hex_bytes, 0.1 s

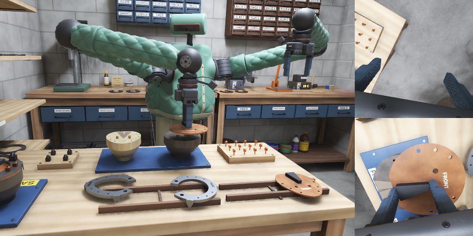R 39 224 861, 0 100 -1, 15 -1 -99, 53. L 496 56 1062, 0 100 0, 90 0 43, 110. Base. Camera 1198, 1 24 97, 100 -2 0

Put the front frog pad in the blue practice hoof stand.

7D97578428008008009177FD7FB801800800800000800800800
